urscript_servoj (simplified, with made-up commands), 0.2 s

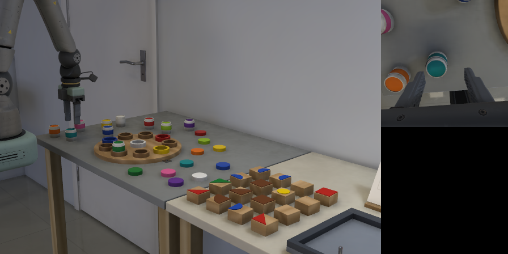R joints -9 14 6 142 -3 26 17, 335 74 82, -2 0 -100, 0 -100 0, 58. Torso joints 526. Camera -478 -1511 522, 63 73 -26, 75 -66 0
servoj([-0.1513, 0.2363, 0.0983, 2.4786, -0.0475, 0.4511, 0.2886])
rq_move(121)
set_torso([0.526])

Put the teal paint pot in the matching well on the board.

servoj([-0.1961, 0.2612, 0.0976, 2.4852, -0.0644, 0.4002, 0.3484])
